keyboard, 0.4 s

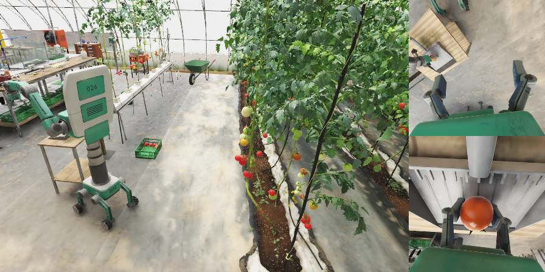R -1555 1292 2449, -20 98 6, -29 0 -96, 48. L -1685 845 2078, 0 100 0, -48 0 -88, 116. Base. Camera 2020, 1 47 88, 100 -2 0

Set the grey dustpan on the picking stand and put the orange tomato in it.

R> f3 z24
